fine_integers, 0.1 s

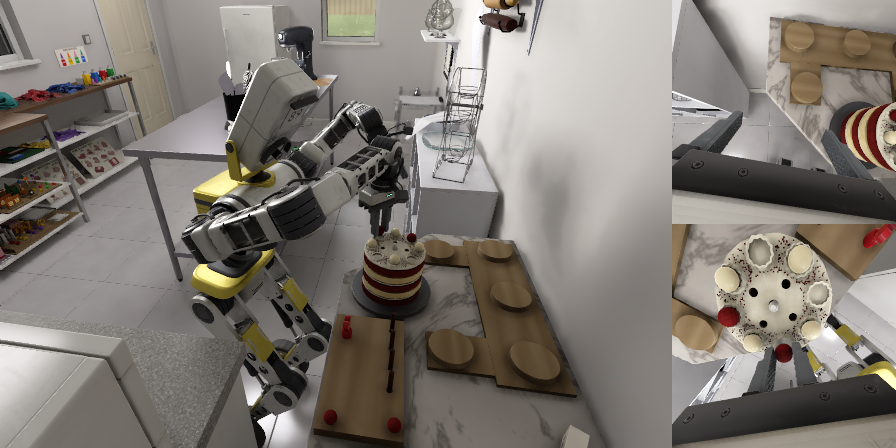R 384 30 171, 0 0 -100, -50 -86 0, 23. L 374 260 198, 50 5 -87, 9 -100 0, 110. Base. Camera 602 -732 676, -35 77 -53, 91 41 0
38448,3004,17080,30298,-8189,-22,2338,37366,26032,19829,-30085,-1332,-8068,11000,0,0,0

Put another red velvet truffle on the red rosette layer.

38446,3001,15980,30324,-8202,-10,2235,37349,26059,19836,-30091,-1336,-8070,11000,0,-3,2
